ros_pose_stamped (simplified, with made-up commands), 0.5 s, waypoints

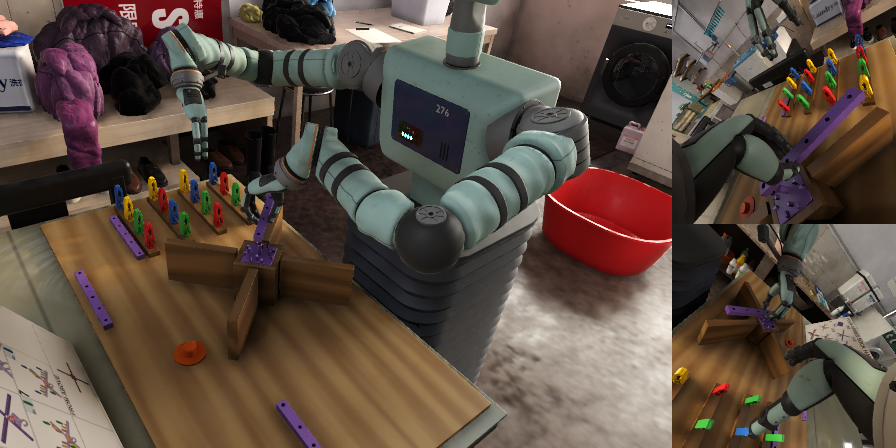R 416 -335 227, 0 0 -100, 35 94 0, 81, tips 13 -10 103, 18 89 104, 3 90 105. L 390 -121 158, -5 -5 -100, -71 70 0, 11, tips 13 -27 104, 18 -51 105, 3 -51 106. Base. Camera 831 577 703, -56 -62 -55, -78 62 9
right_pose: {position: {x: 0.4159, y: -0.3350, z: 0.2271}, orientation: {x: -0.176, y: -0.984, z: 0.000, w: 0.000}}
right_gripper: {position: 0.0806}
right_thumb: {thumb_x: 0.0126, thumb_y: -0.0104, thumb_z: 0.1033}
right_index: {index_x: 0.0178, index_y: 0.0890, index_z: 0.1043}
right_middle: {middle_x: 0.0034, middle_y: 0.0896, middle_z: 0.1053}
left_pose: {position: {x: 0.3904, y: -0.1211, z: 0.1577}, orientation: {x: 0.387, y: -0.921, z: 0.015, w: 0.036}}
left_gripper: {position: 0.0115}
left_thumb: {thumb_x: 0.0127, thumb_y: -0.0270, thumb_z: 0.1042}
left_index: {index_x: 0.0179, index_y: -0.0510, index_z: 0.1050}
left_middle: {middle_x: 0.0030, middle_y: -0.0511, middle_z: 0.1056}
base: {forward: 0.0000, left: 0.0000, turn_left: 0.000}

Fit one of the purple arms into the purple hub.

right_pose: {position: {x: 0.4161, y: -0.3350, z: 0.2270}, orientation: {x: -0.176, y: -0.984, z: 0.000, w: 0.000}}
right_thumb: {thumb_x: 0.0126, thumb_y: -0.0103, thumb_z: 0.1033}
left_pose: {position: {x: 0.3732, y: -0.1364, z: 0.1385}, orientation: {x: 0.366, y: -0.929, z: 0.016, w: 0.042}}
left_gripper: {position: 0.0000}
left_thumb: {thumb_x: 0.0138, thumb_y: -0.0379, thumb_z: 0.1007}
left_index: {index_x: 0.0175, index_y: -0.0445, index_z: 0.1028}
left_middle: {middle_x: 0.0035, middle_y: -0.0465, middle_z: 0.1033}
